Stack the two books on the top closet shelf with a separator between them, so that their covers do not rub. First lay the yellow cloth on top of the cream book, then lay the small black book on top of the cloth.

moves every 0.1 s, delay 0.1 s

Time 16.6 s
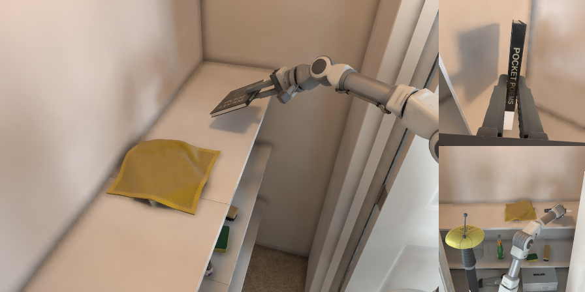C540 R520631469429553547452415524013e612597368

R499499499
R492496492500502500500
R484494483500504500500
R473491472500506500500
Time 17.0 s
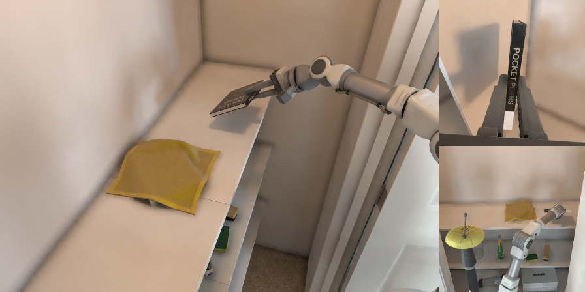C540 R518630467430553548453416525013e610597365

R468489467499507499500
R464489463499508499500
R462491462499509499500
R462496461499509500500
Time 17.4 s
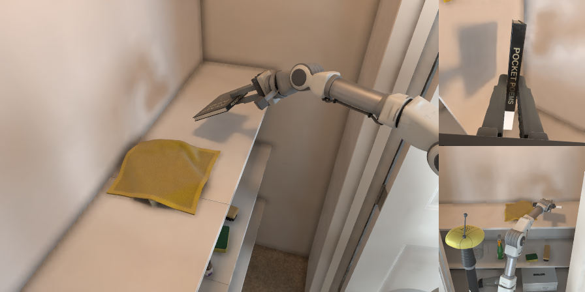C540 R504626453437555555454417531013e602597356

R461499460499509500500
R461501460499509500500
R462502461499509499500
R462502460499509499500
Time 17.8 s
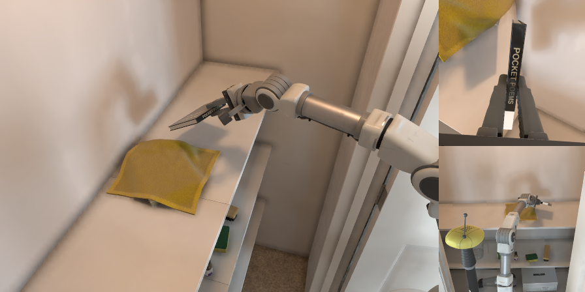C540 R487626436446557562458418539013e589601347

R462501460499509499500
R462502461499509500500
R462503463499509500500
R468509467499507500500
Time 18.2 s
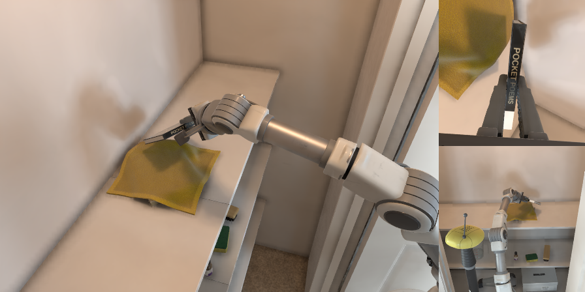C540 R473627421455559567462419545013e576609342

R475515474500505500500
R486517485500503500500
R495517495500501500512
R500509502
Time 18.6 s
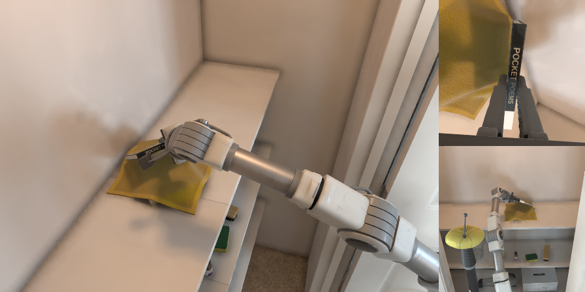C540 R462633409462560570465420549013e564621340

R500501502500499500519
R500502500
R502505498500500500511
R503508496
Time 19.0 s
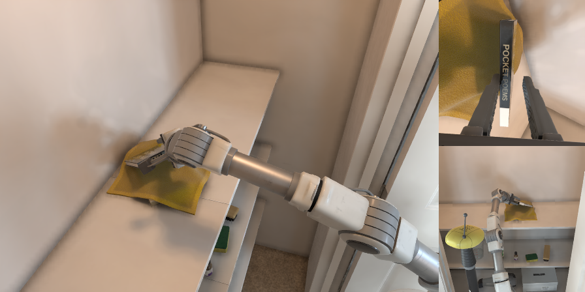C540 R462636410461560570465420549040e565620339

R502510496500500500507
R502512497
R502513496
R503514497
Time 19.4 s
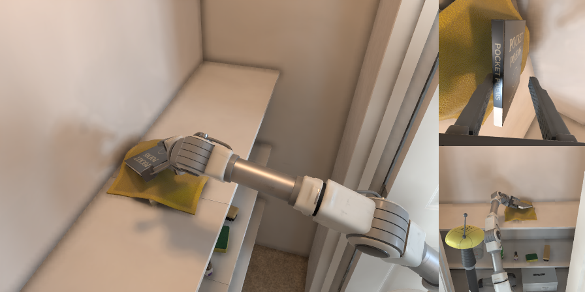C540 R463640408461560570465420549051e567617335

R503513497
R502511497
R501508498
R501504499
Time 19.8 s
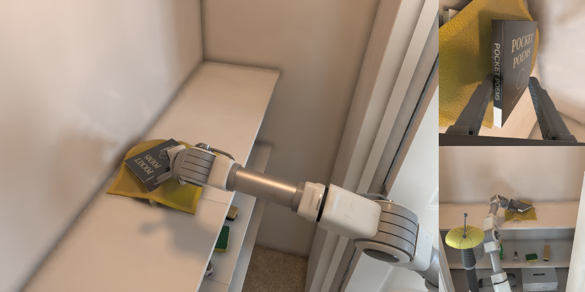C540 R464645407461560570465420549051e568616333

hold
hold
hold
R505500494
R510500487
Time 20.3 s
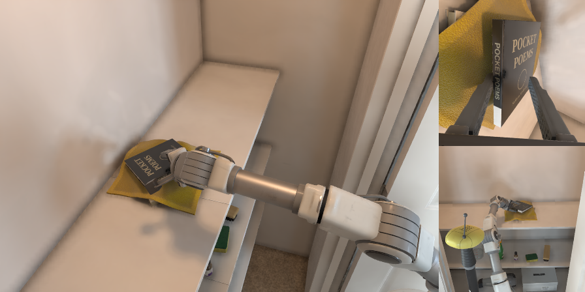C540 R464646407461560570465420549051e569616332

R512498482
R513497482500500500510
R515488479
R518478475500500500523
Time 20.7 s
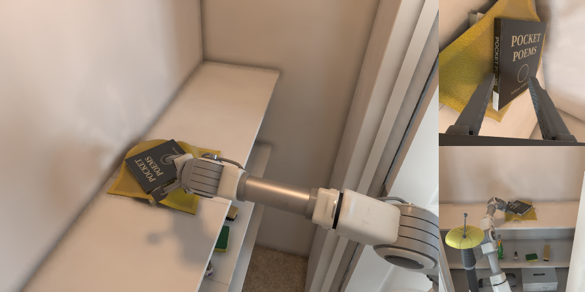C540 R470645399461560570465420549058e576610325

R520470472
R520468473500501499507
R517473477
R512480484
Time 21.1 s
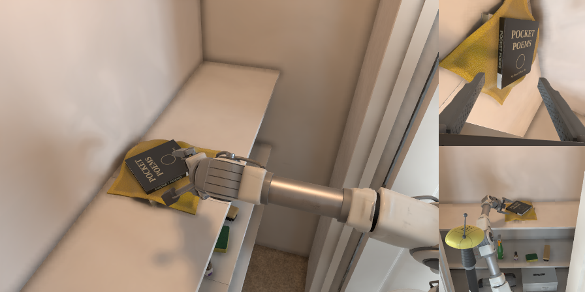C540 R478632388461560570465420549080e585604321

R506489492
hold
hold
hold
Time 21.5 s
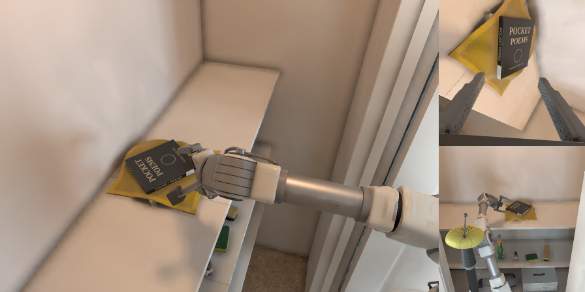C540 R480628385462560570465420549080e587603321

hold
hold
hold
hold
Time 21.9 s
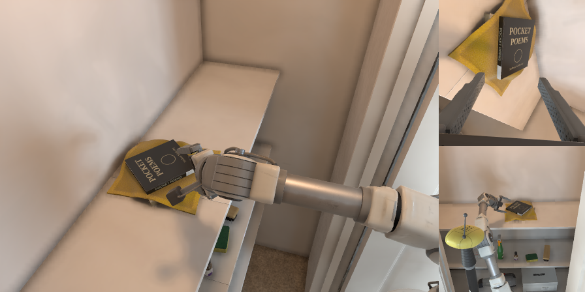C540 R480628385462560570465420549080e587603321

hold
hold
hold
hold
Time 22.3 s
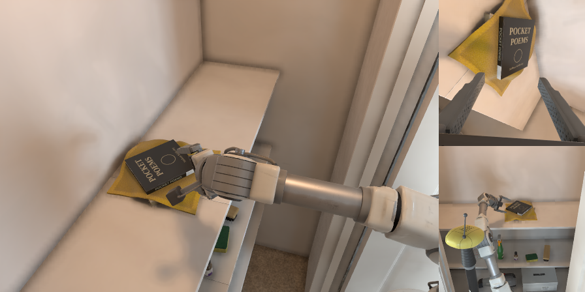C540 R480628385462560570465420549080e587603321

done
